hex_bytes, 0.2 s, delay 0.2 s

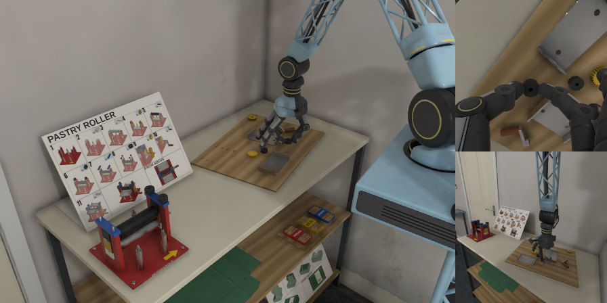R 218 790 1381, 0 100 0, -99 0 -13, 19, tips 0 -23 175, 30 102 173, 0 20 178, -30 105 172. Camera 1707, 0 52 85, 100 1 0

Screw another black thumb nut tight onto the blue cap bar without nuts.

8268327ED8008007C7F828008008008008008008008008008007C881C
